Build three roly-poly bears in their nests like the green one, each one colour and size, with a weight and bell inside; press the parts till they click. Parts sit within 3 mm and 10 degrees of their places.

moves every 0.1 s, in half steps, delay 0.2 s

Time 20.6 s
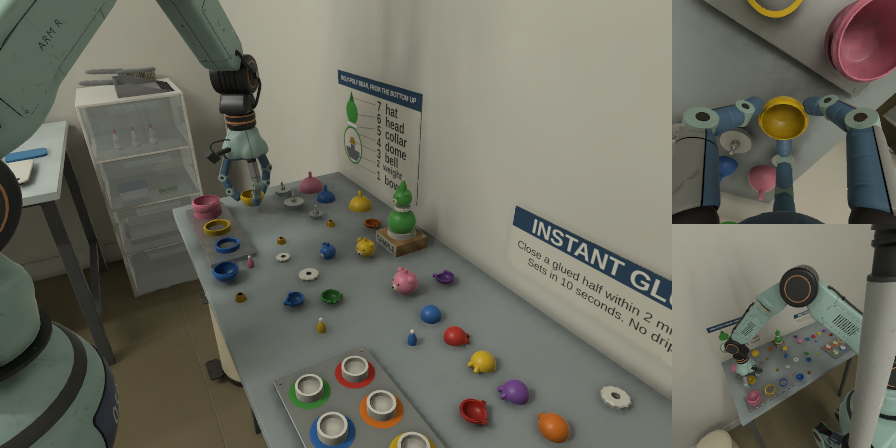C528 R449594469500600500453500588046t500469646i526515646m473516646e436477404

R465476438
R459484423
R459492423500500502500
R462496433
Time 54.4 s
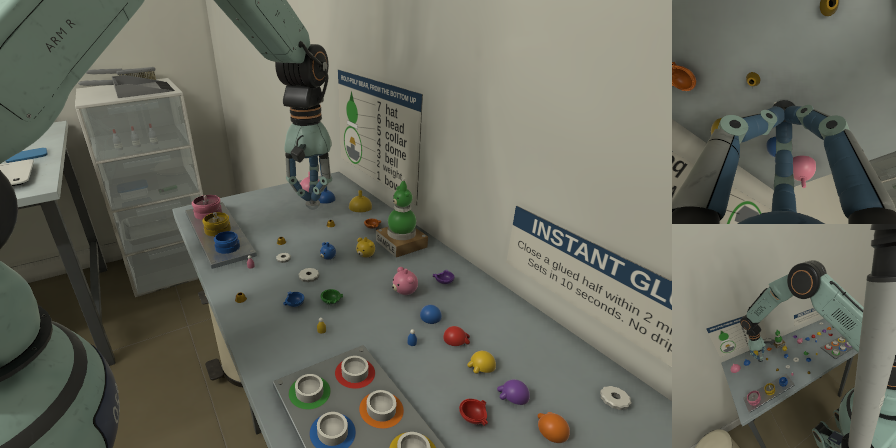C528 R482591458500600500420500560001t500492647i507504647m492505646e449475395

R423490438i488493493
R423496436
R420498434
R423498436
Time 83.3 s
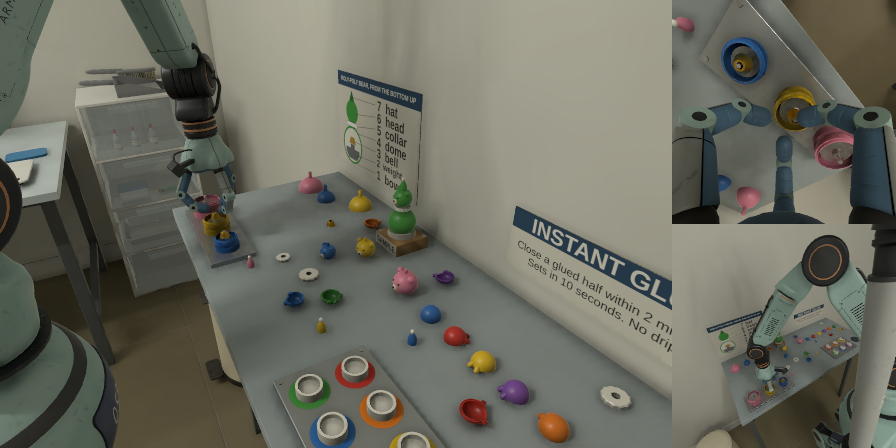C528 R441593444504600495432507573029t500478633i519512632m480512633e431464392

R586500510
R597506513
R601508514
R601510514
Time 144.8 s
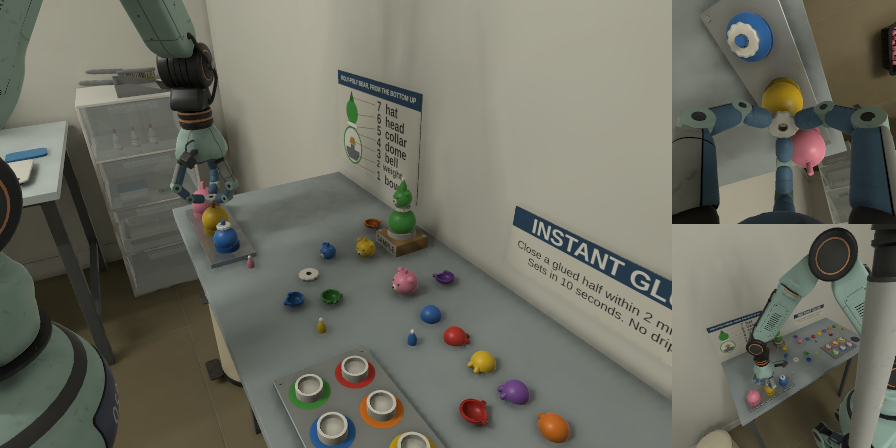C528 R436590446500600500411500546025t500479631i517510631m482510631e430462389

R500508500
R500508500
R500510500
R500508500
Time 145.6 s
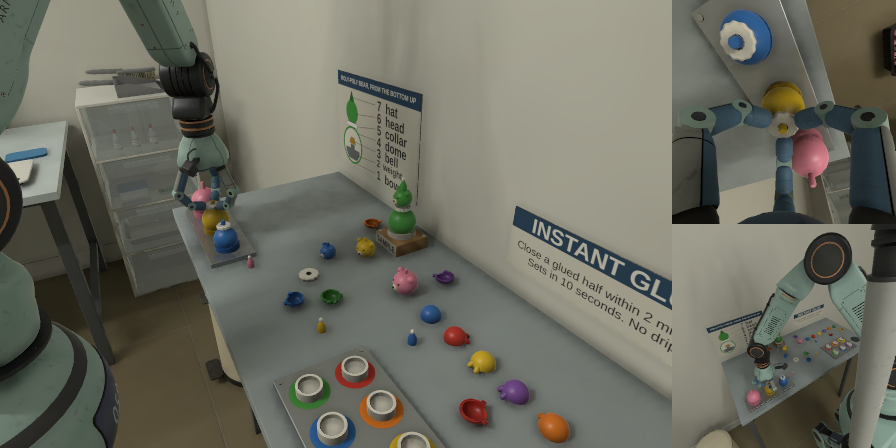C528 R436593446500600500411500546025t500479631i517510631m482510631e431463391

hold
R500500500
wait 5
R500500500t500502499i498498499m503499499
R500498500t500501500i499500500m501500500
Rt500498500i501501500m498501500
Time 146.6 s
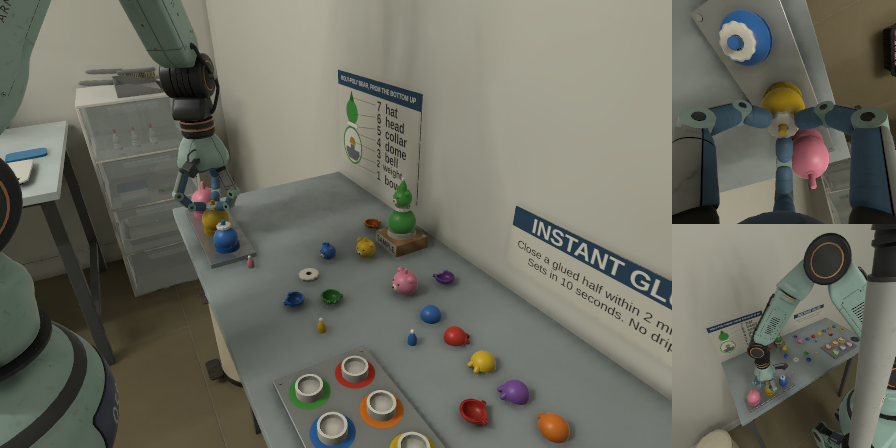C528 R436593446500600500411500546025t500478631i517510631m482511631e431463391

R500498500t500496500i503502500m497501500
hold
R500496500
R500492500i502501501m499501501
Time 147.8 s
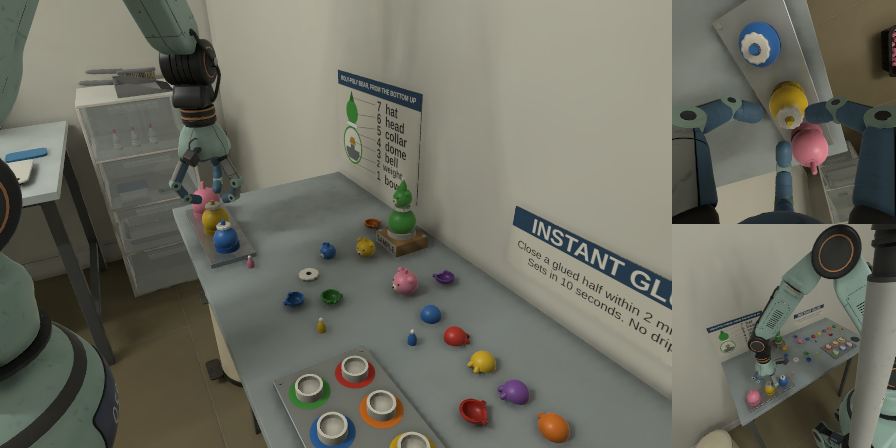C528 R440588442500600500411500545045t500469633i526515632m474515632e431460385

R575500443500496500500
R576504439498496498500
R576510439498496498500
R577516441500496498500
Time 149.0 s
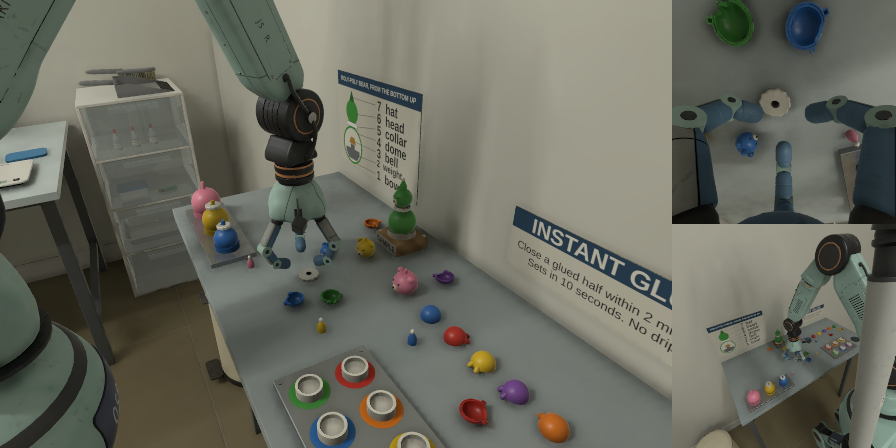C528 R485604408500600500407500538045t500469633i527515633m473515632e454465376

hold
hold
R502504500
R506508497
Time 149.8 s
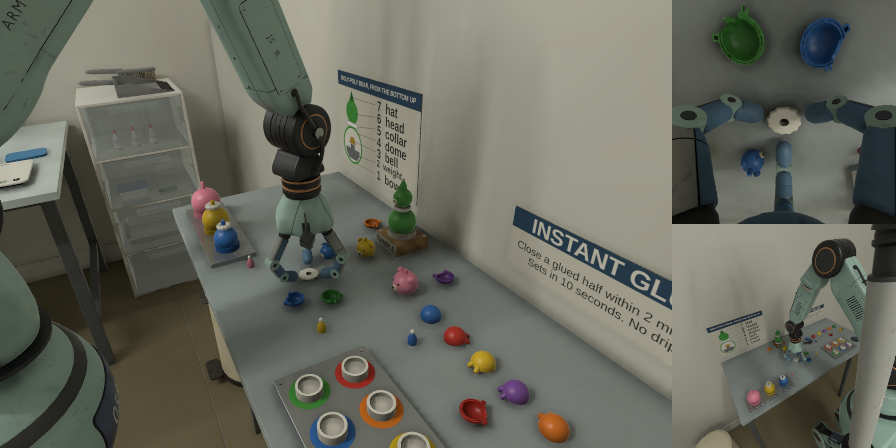C528 R486607407500600500407500538044t500470633i526515632m474515632e457468377

R500506500t500503499i498499499m502499499
Rt500501500i500500501m500500501
Rt500505501i496498501m503498501
Rt500504501m503498501
Rt500504500i496498500m504498500
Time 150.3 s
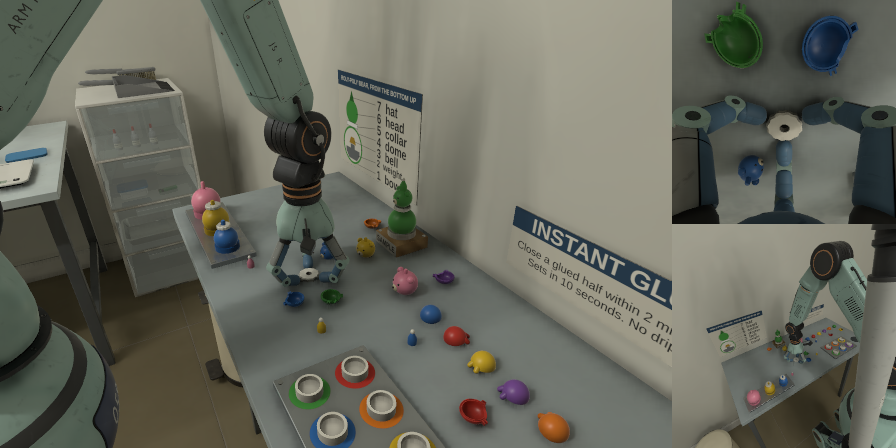C528 R486608407500600500407500538038t500474632i524514632m476514632e458469378

Rt500503500i496497500m504498500
Rt500499500i499499500m501499500
Rt500501498i496498498m503498498
R500504500t500503497i494497496m506496496
Rt500504497i493496496
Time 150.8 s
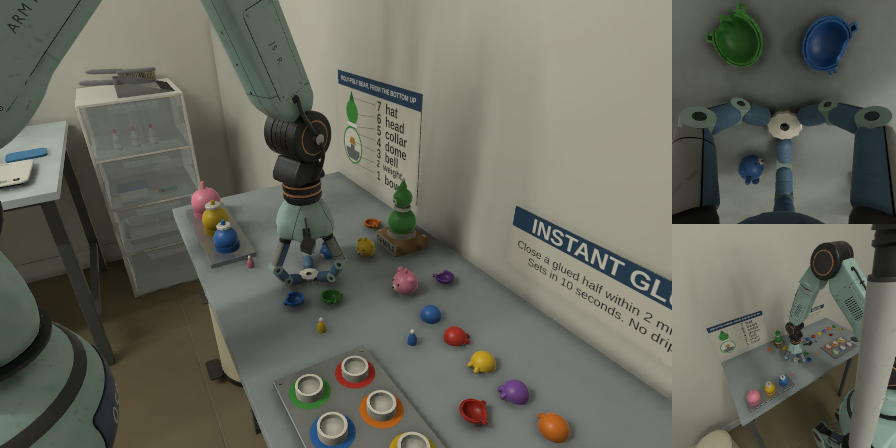C528 R486608407500600500407500538032t500476633i520512633m479512632e458469378

Rt500504498i494497497
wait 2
R500496500
R500488500
R498478500
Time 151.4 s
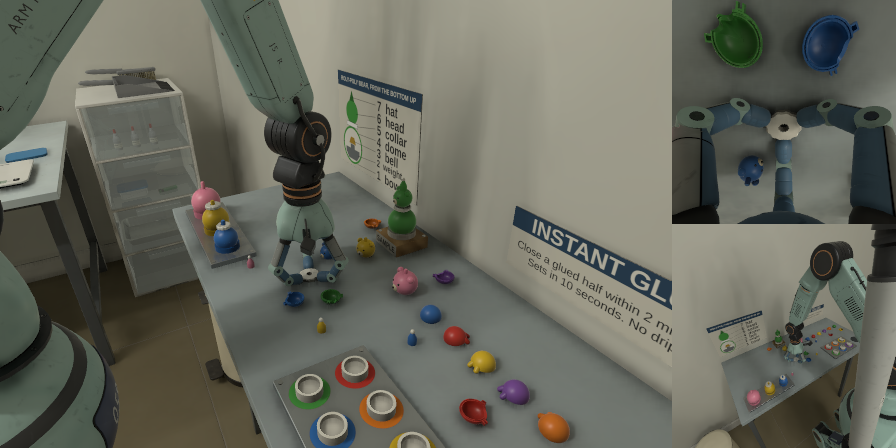C528 R486609407500600500407500538030t500477631i519511631m480511631e458469378

R496470503
R487460512
R477456523
R459458540
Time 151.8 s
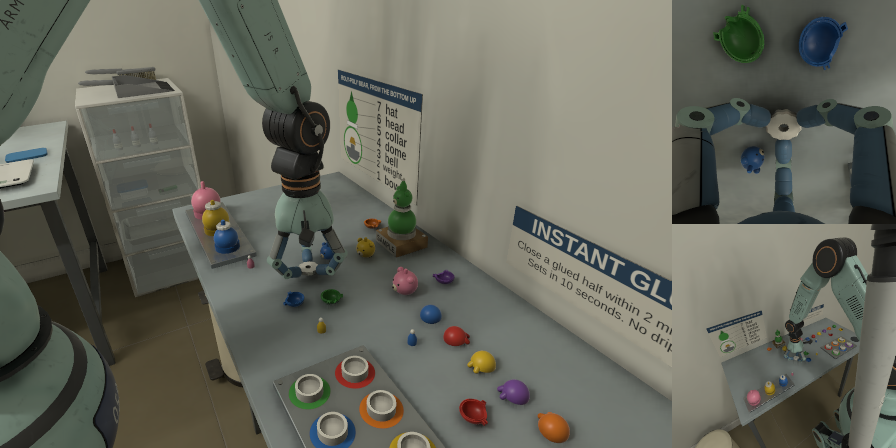C528 R486603407500600500407500538029t500477631i519511631m480511631e454465376

R445462552
R438466561
R432468566
R430472566i496496498
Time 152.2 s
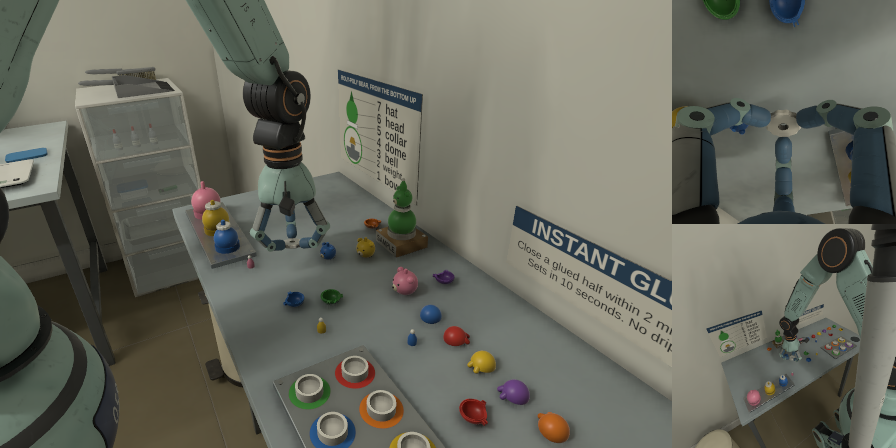C528 R476594417501600500407501538029t500477631i519511631m480511631e445460376

R429476568
R429480568
R430482566
R430486566
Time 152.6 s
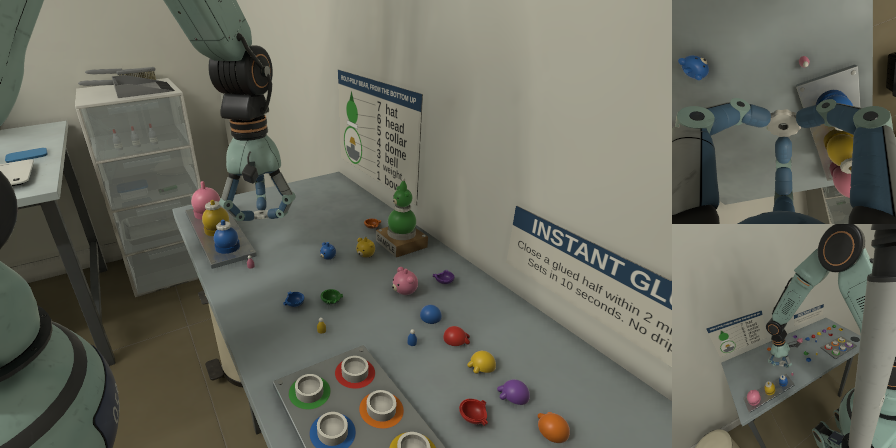C528 R458588433501600500407501538029t500477632i519511631m480511631e438459380

R431488568
R431490568
R430494566
R430496566
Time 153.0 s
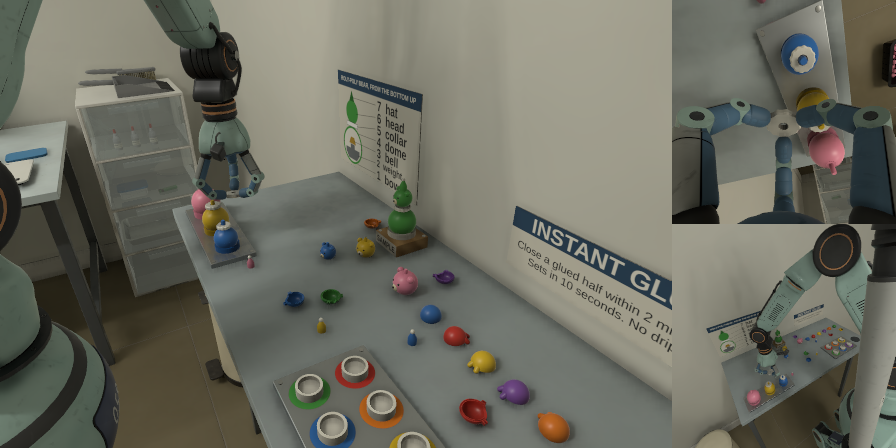C528 R442585448500600499407501538029t500477632i519511631m480511631e432461387

R436498561
R448502550
R462506535
R477506523
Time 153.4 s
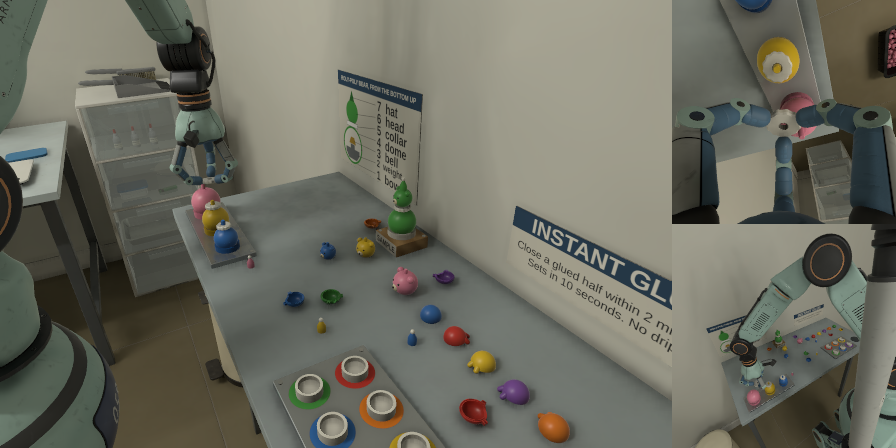C528 R430584460500600499407500538029t500477632i519511631m480511631e426465395

R491506509
R498502502
hold
R500500500
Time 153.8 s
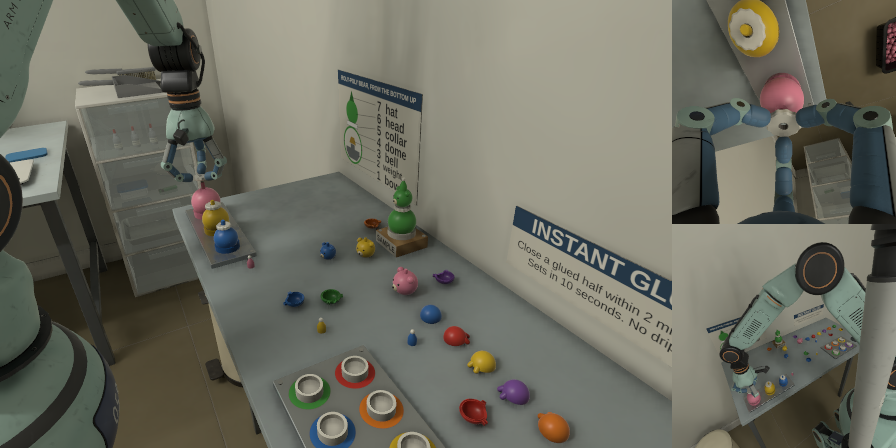C528 R425585464500600500407500538029t500477632i519511631m480511631e425467397

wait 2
R502502500m504496498
R504504501
R502506502
R500508500
R500510500
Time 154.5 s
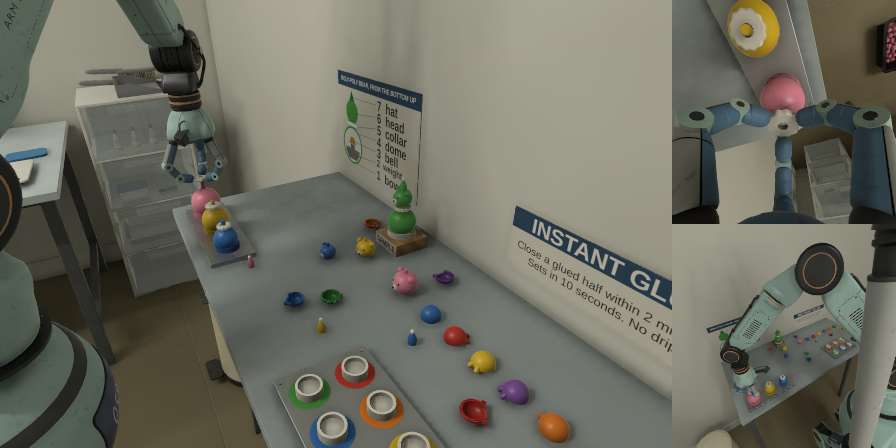C528 R426586464500600500407500538029t500477632i519510631m480511632e425467398

R500510500
R500510500
R500508500
R500508500
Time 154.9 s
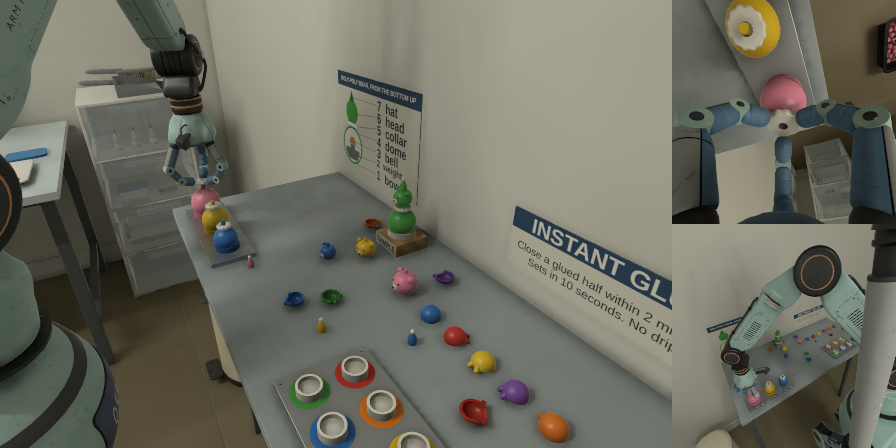C528 R426588464500600500407500538029t500477632i519510631m480511632e425468399

R500510500
R500508500
R500506500
hold
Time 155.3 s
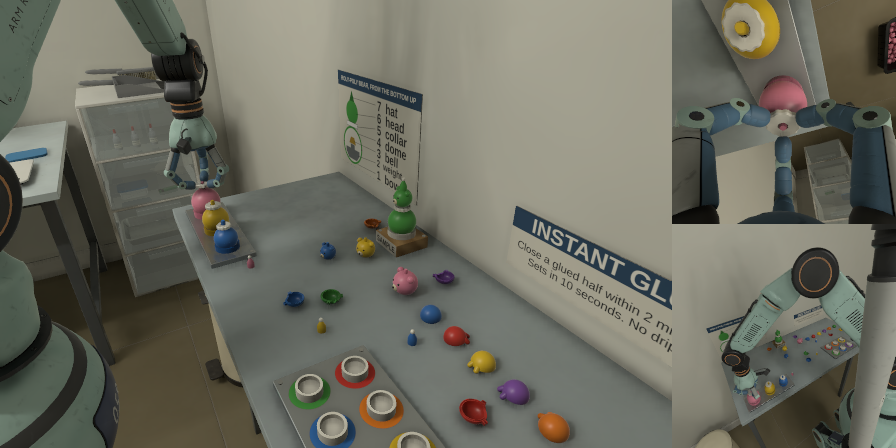C528 R426590464500600500407500538029t500477632i519510631m480511632e426469400

R500504500
hold
R500500500
hold
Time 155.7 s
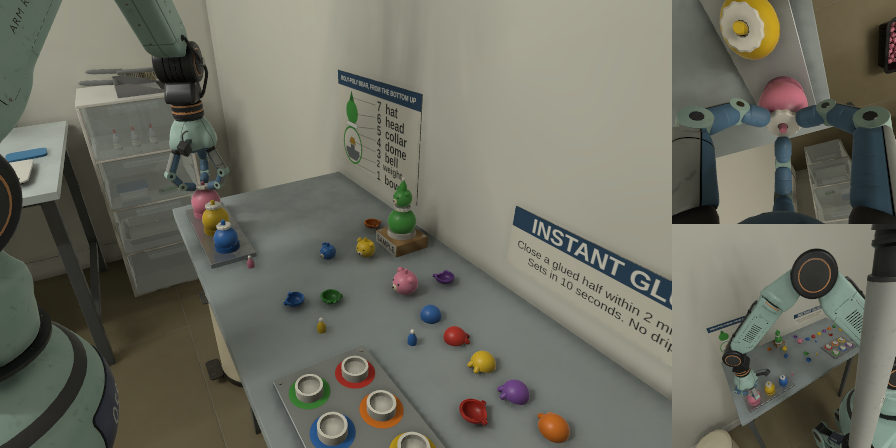C528 R426591464500600500407500538029t500477632i519510631m480510631e426469400

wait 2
Ri497496498m505496497
hold
Rt500503499m504497498
Rt500501499i499499499m501499499
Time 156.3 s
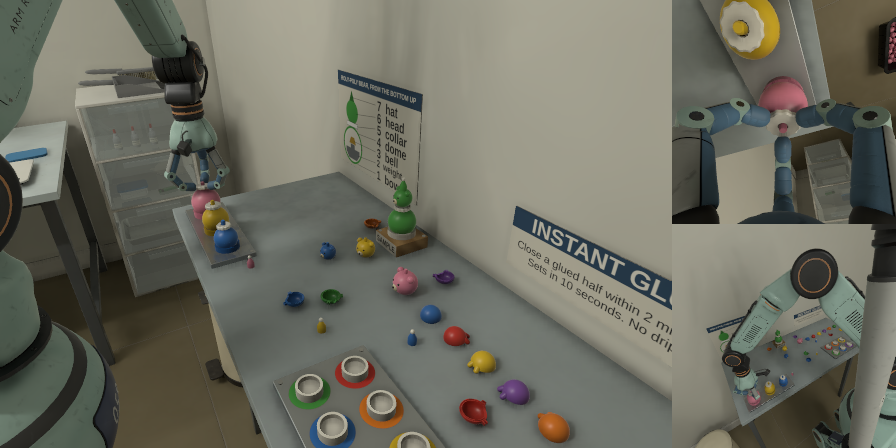C528 R426590464500600500407500538029t500476632i519510631m480510632e426469400

Rt500499500i500501500m499501500
R500500500t500497500i502502500m497502500
Rt500496500i504503500m496503500
Rm497502500
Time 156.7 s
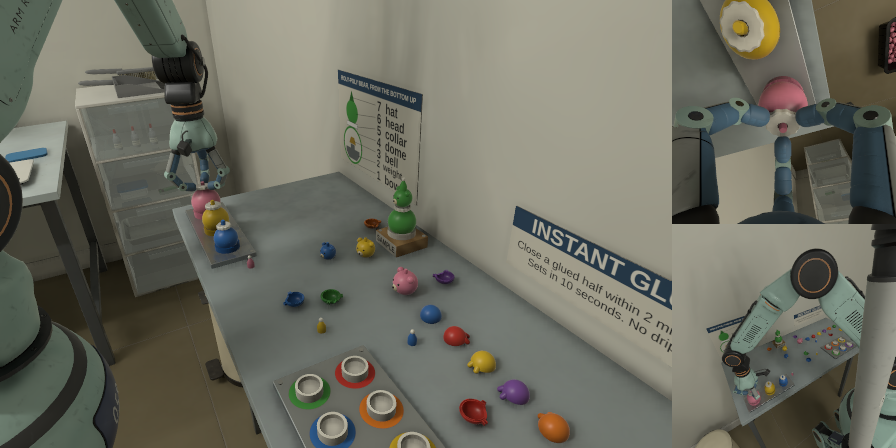C528 R426590464500600500407500538031t500475632i520511632m480510631e426469400

Ri503502500
Ri502501501m499501501
Rt500499501i501501501m499501501
R500498500i501501501
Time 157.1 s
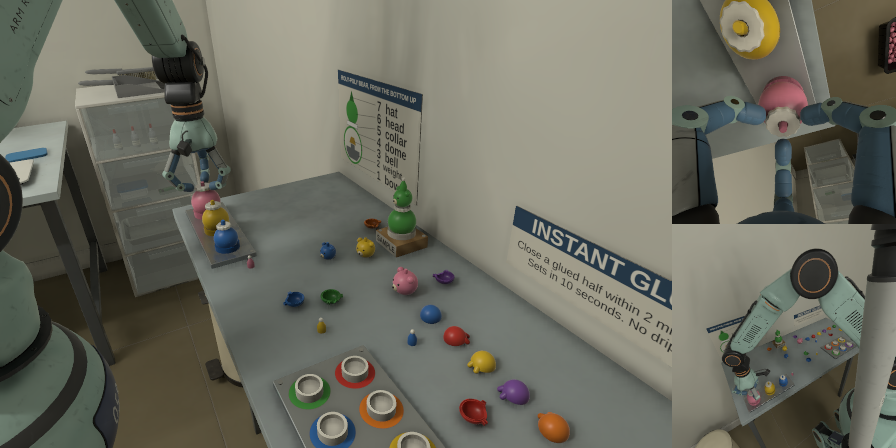C528 R426590464500600500407500538040t500471632i524513632m476513632e426469400

Rm499501500
R500498500
R500496500
R500492500
R500488500t500497500i503502500m497502500
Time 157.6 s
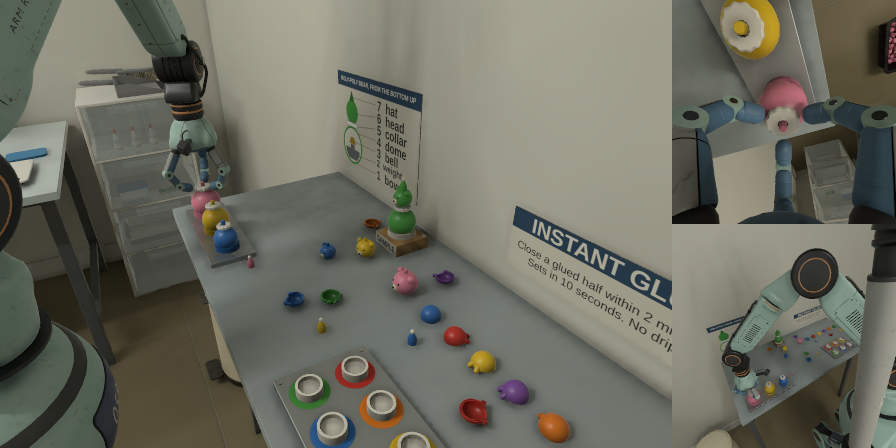C528 R426590464500600500407500538041t500471633i525514633m475514632e426469400

R500486498
R504484497t500498500
R515486492
R530492486
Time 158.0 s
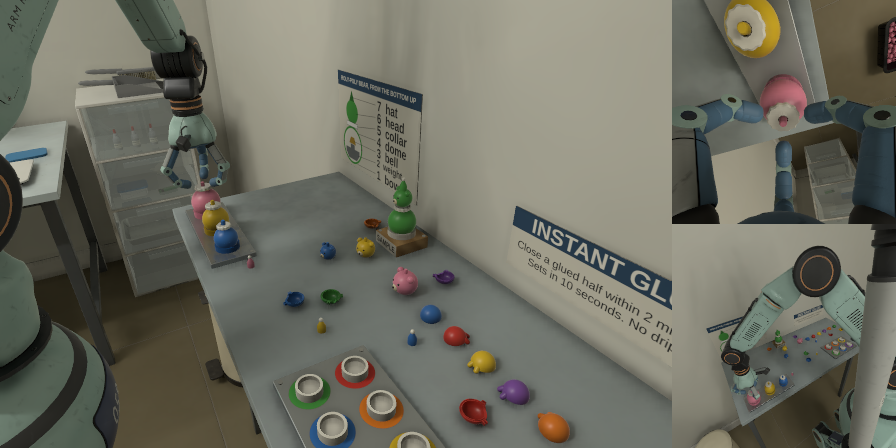C528 R426587464500600500407500538047t500468633i527516633m472516632e425467398

R551496475500504498500
R570498466
R583500460500504500500
R591500455500506500500
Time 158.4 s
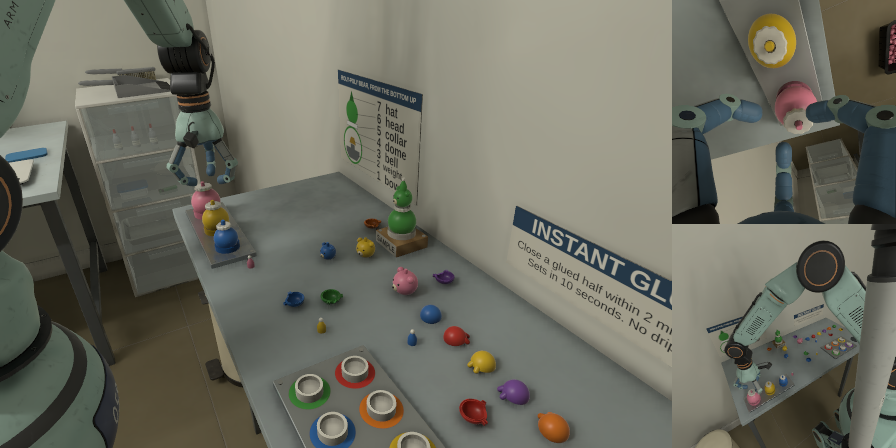C528 R434586460500600500408500539048t500468633i528516633m472516632e430465394

R593502455500506500500
R592508453500506500500
R595512455500506498500
R595514455498506498500
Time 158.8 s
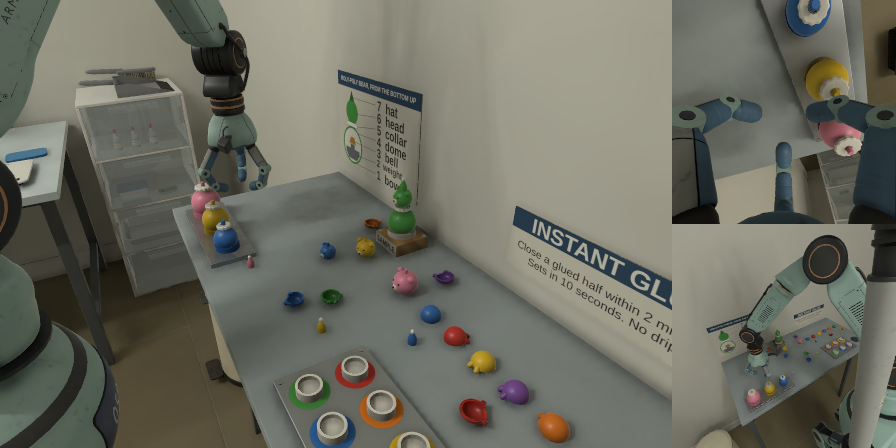C528 R454586451500600500410500543048t500468633i528516633m472516632e438464388

R593516455498506498500
R593518455500506500500
R591518455500506500500
R593520455500504498500
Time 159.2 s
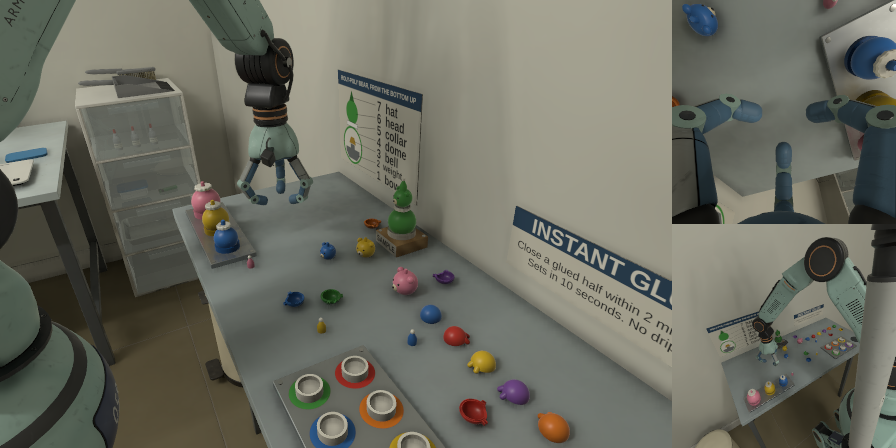C528 R478590439500600500412500547048t500468633i528516633m472516632e447466385

R593518455500504498500
R591518455500506498500
R583516458500506498500
R570514466500504498500
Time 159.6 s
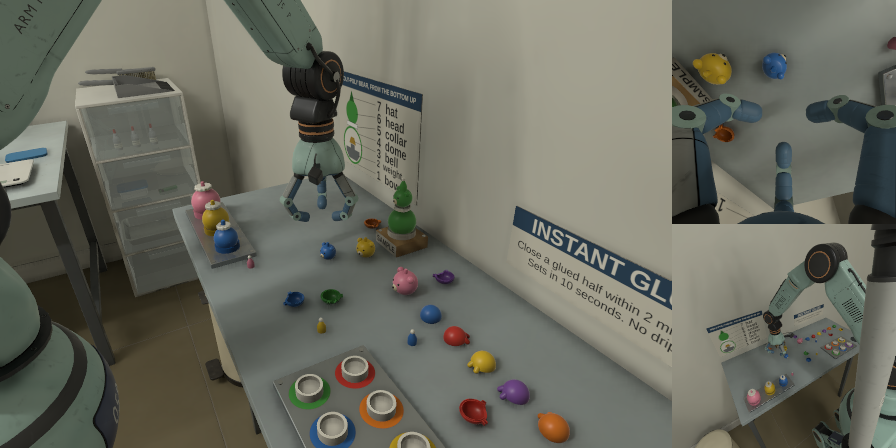C528 R496594431500600500413500550048t500468633i528516633m472516632e457471383

R551510475500504498500
R532508483
R515504492
R504502497
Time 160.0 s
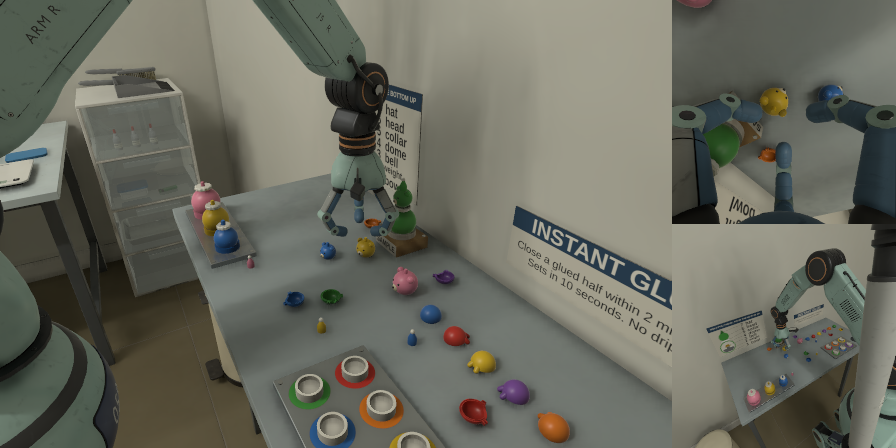C528 R510596424500600500415500553048t500468633i528516633m472516632e463475381

hold
hold
R500508502
R498518502i499500500m501500500
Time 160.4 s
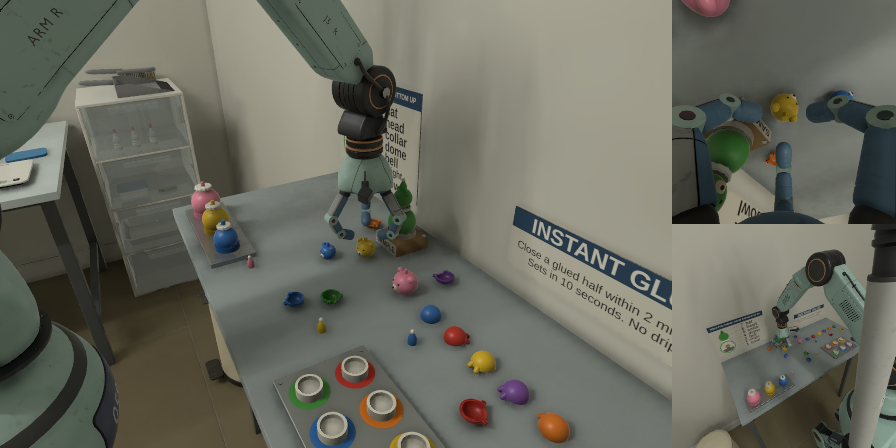C528 R511597423501600500415501553048t500468633i528516633m472516632e463475381

R498530500500500502500t500502499i496498498m504498498
R500536500t500504500i497498500m504498500
R502532500t500503499i496497498m504498498
R500526500t500506497i491495496m509495496
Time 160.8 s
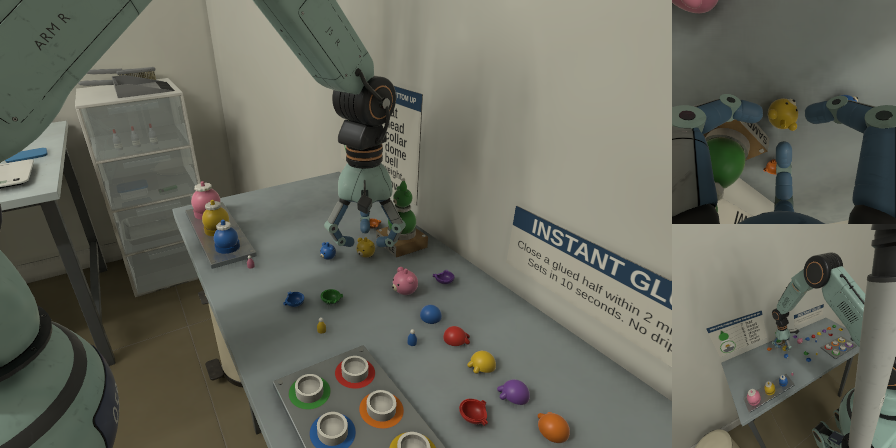C528 R511604423500600500415500553041t500471632i525514632m475514632e465478383

R500512500t500501500i500500501m500500501
hold
Rt500498502
Rt500504501i497498501m503498501
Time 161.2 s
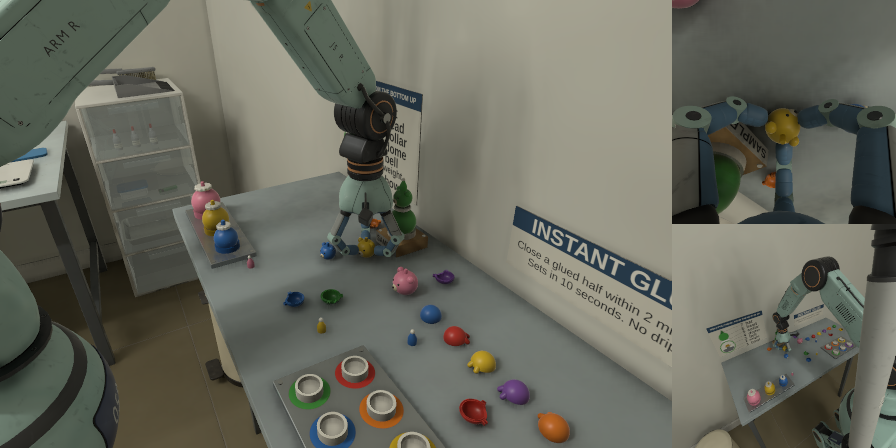C528 R511606423500600500415500553036t500473632i522513632m478513631e466480384

hold
Rt500505500i496497500
Rt500504500i495497500m504498500
R500502500t500501499i497498498m503498498
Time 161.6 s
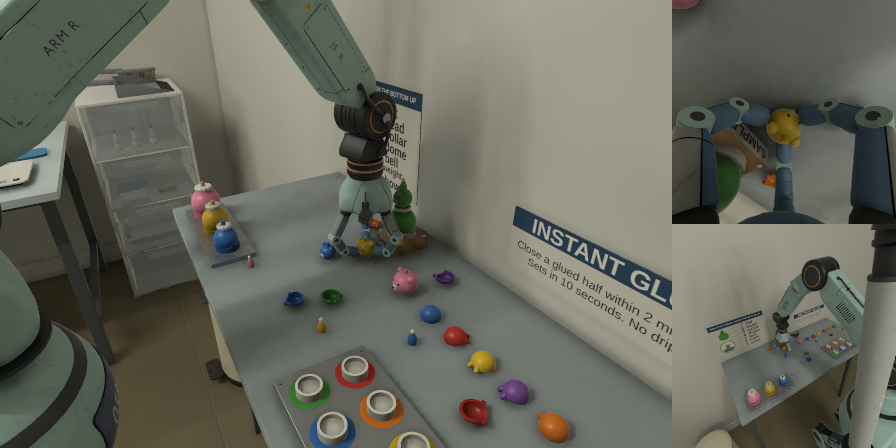C528 R511606423500600500415500553030t500477633i520511633m480512633e466480384

Rt500505496i491495494m509495494
Rt500510493i485492489m514492490
R500500500t500511493i484491489m515492490
Rt500510495m514492491
hold
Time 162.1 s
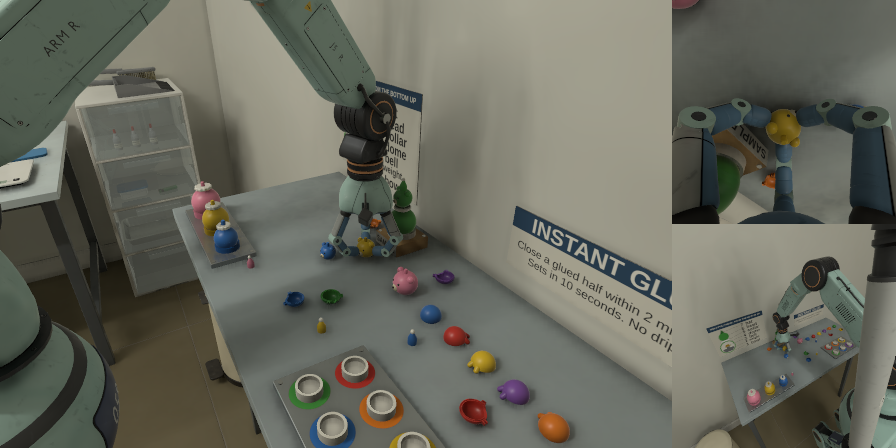C528 R511606423500600500415500553027t500478631i519511632m481511631e466480384

hold
R500494500
R500486500
R498476500
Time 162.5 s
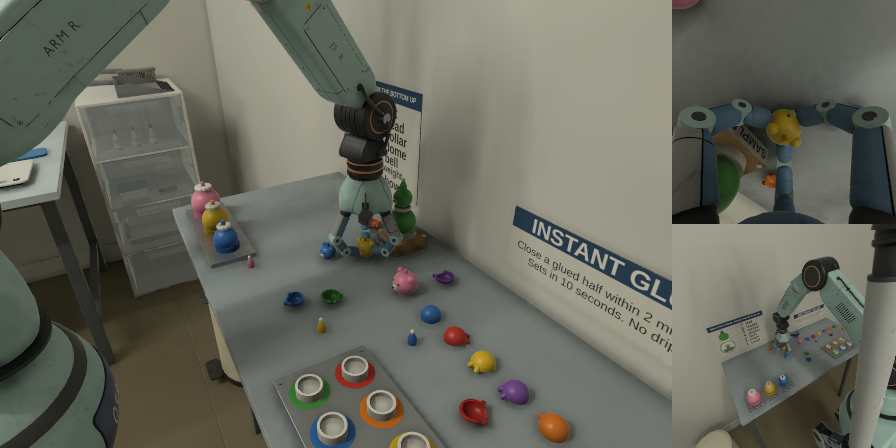C528 R511606423500600500415500553027t500478631i519511633m482511631e466480383

R496466501
R485460506500502500500
R467462511500506500500
R446468518500510500500
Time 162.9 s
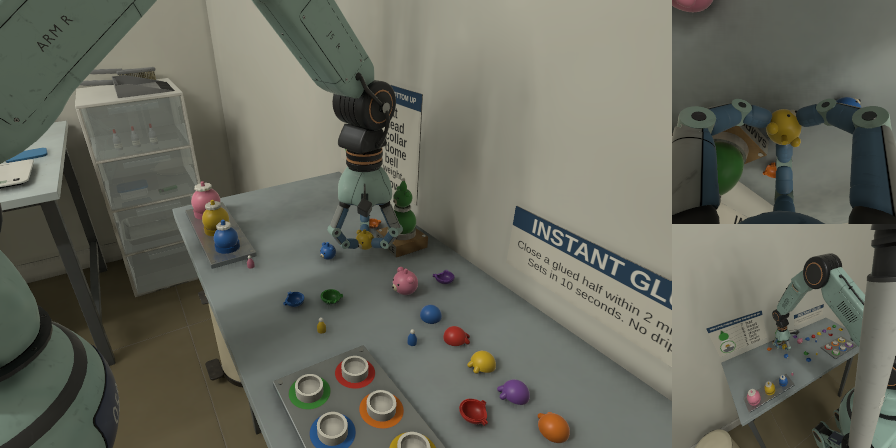C528 R510600424500600500415500553027t500478631i519511633m482511631e463475382

R428474522500512500500
R417478526500512500500
R411482528500514500500i484491488m513492492
R409484529498516500500
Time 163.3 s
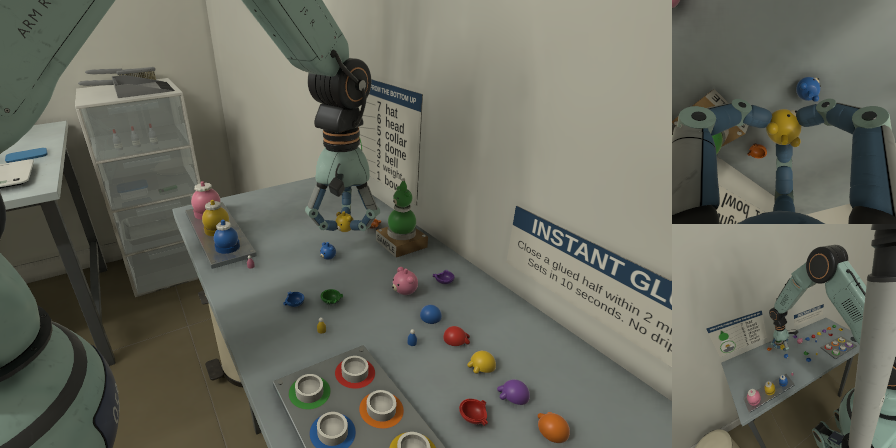C528 R497593428501600500420500560027t500478631i519511633m482511631e454468381

R407484529498516502500
R405484529500514502500
R407484529500514500500
R409482529500514500500
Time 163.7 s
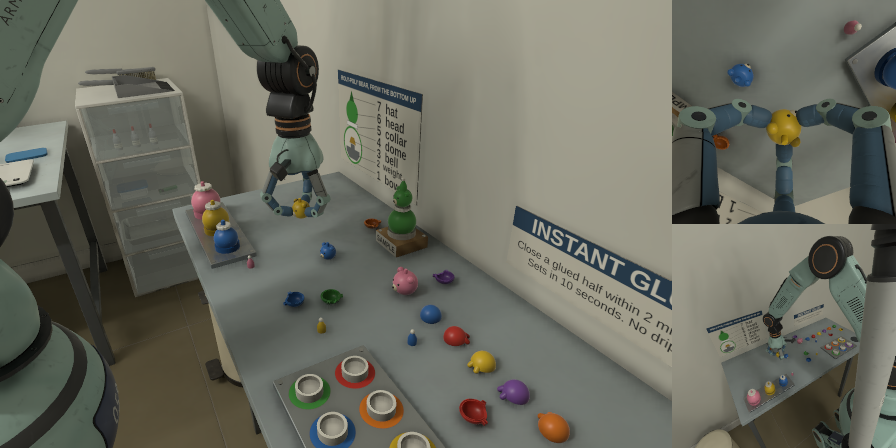C528 R474589435501600500428501569027t500478631i519511633m482511631e444463382

R409484529500516502500
R409486529500516502500
R409490529500514502500
R419494525502512502500
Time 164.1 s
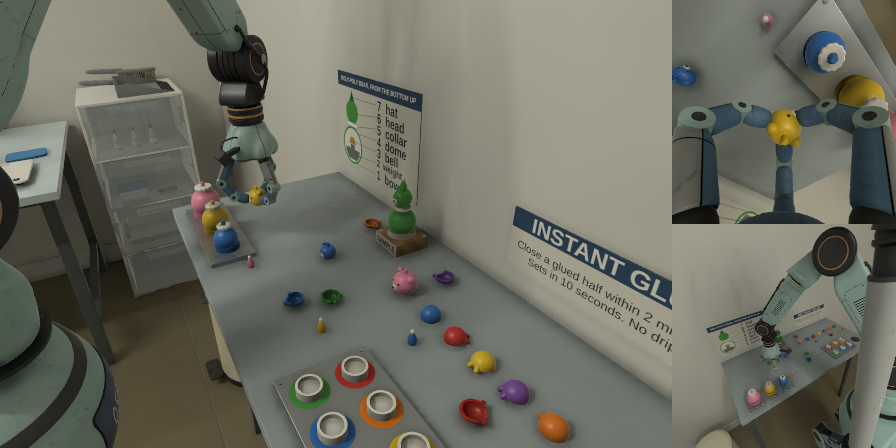C528 R453585441501600499437501577027t500478631i519511633m482511631e436460383

R430498522502512500500
R450500515500508500500t500509495i483491487
R469502508500504502500
R486502504500502502500
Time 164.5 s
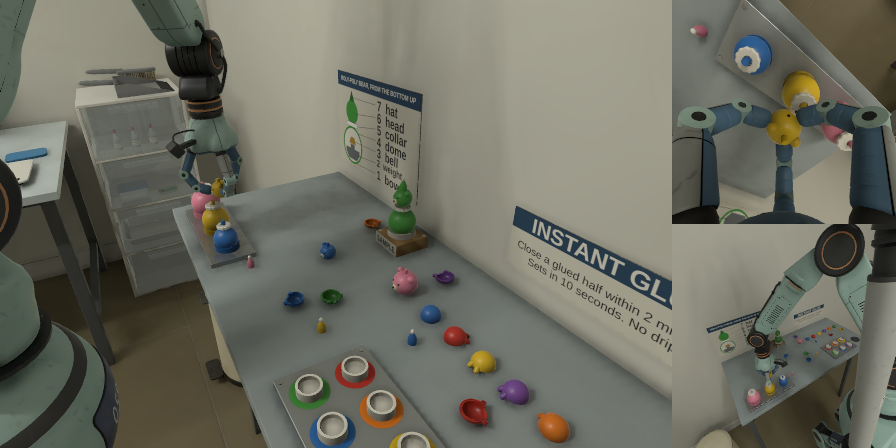C528 R439585445501600500443501582027t500478631i519511633m482511631e430459385

hold
hold
hold
R500502500
R500504500
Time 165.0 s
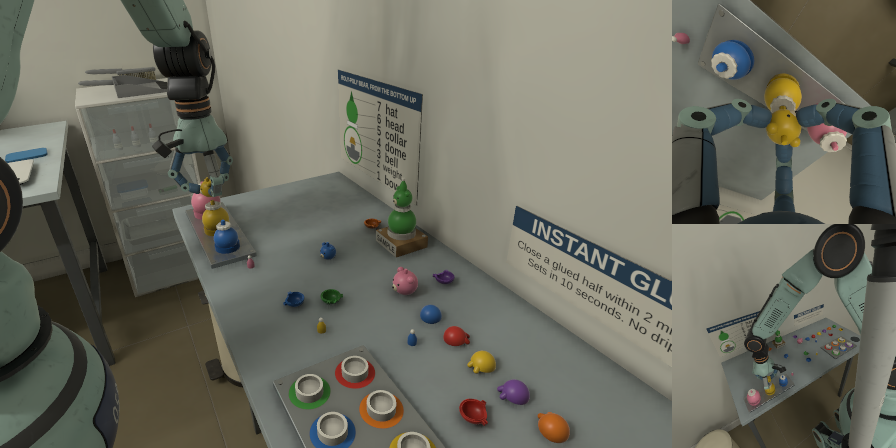C528 R436585446500600500444500583027t500478631i519511632m481511631e429460386

R500506500
R500506500
R500508500
R502508500
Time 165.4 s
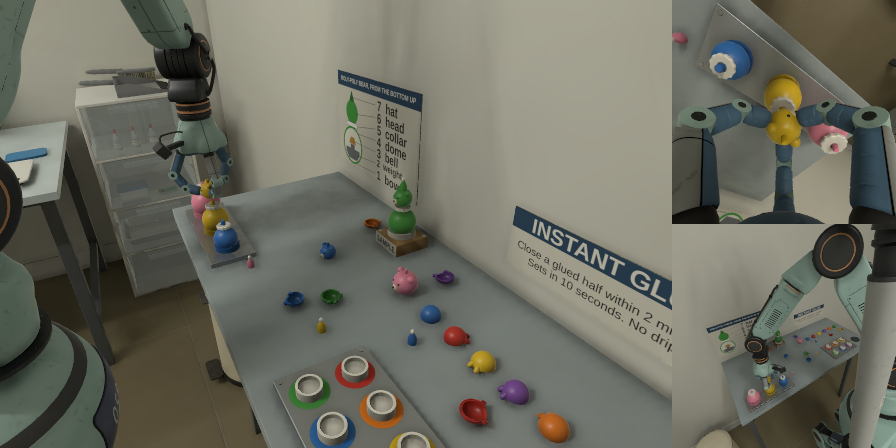C528 R436586446500600500444500583027t500478631i519511632m481511631e429460387

R502508500i483491486m513492493
R500508500
R500508500
R500508500
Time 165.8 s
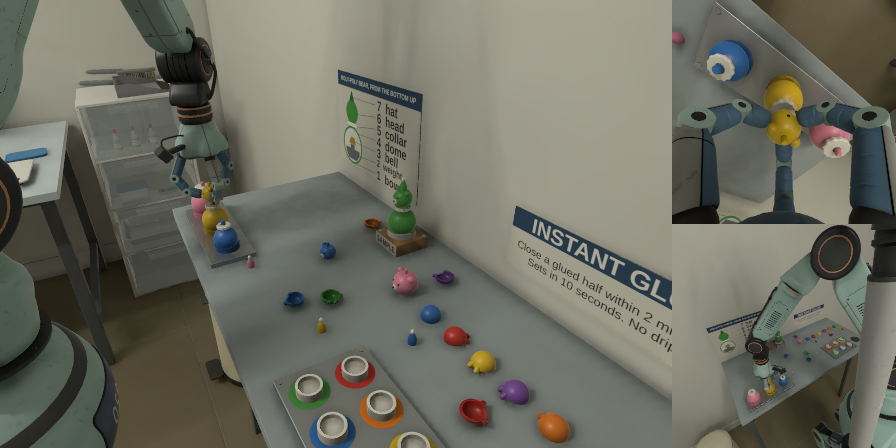C528 R436588446500600500444500583027t500478631i519511632m481511631e430461388

R500508500
R500506500
R500506500
R500506500
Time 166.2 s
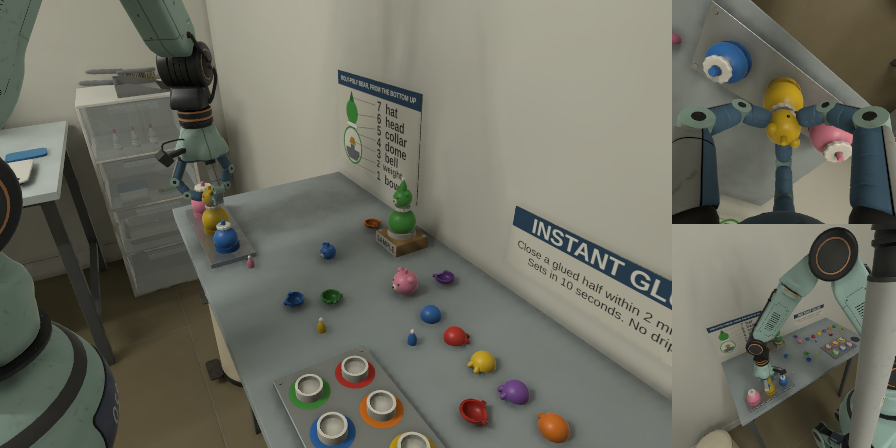C528 R436589446500600500444500583027t500478631i519511632m481510631e430461388

R500508500
hold
R500506500
hold
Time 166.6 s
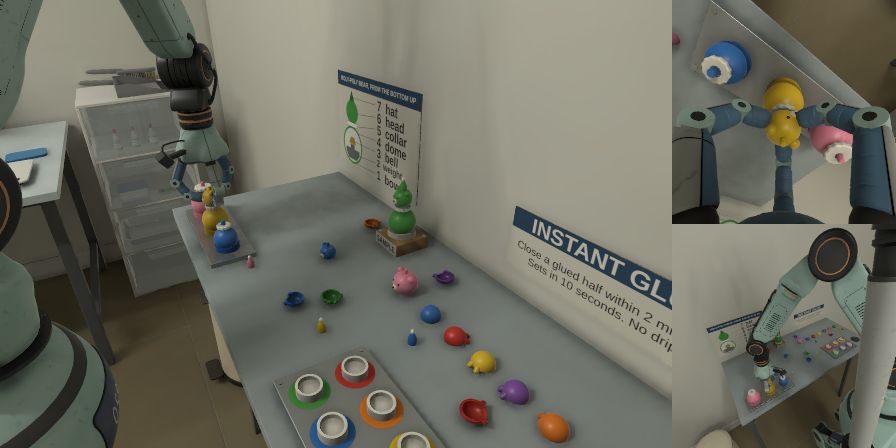C528 R436590446500600500444500583027t500478631i519511632m481510631e430462389

hold
R500502500t500505498i491495494m507496497
R500500500t500500501i499500500m501500500
R500500500t500498500i502501500m498501500
R500498500t500496500i503502500m497502500
Rt500494501i506503500m495503500
R500496500t500494501i506503501m495503501
R500488500t500497501i504502501
